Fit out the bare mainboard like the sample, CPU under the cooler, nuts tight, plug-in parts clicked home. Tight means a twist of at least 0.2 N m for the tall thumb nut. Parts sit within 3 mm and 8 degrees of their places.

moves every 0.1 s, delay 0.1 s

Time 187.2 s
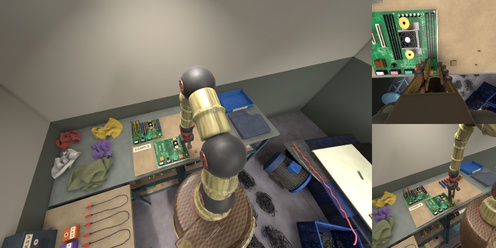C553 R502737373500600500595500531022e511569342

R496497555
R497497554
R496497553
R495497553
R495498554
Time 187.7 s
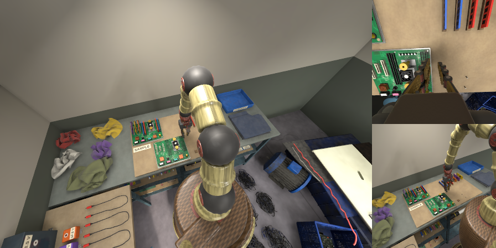C554 R500736401500600499595500531022e512576351

R496498554
R496498550
R496499542
R497500535
R497502531
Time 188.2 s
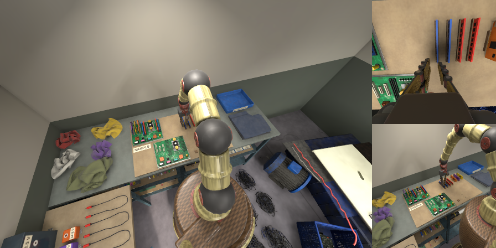C554 R498737429500600499595500531022e511588363

R497504526
R498507518
R499506510
hold
hold
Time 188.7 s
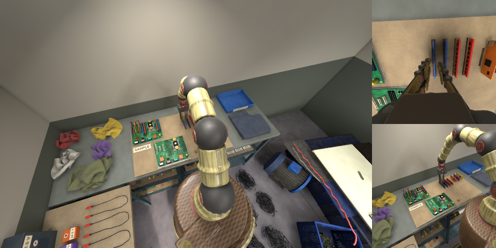C554 R497740440500600499595500531022e511595367

hold
hold
hold
hold
R500498498
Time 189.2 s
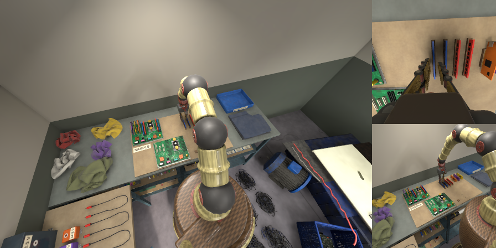C554 R497740440500600500595500531022e511595368

hold
hold
hold
R500504498
R500509499
R500513498500501501500
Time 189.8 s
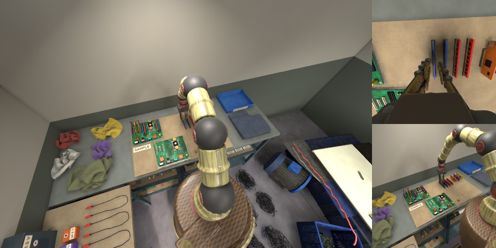C554 R497740440500600500595500531022e511596368

R500511499
R500510498501500500500
R500507498
R500504498
hold
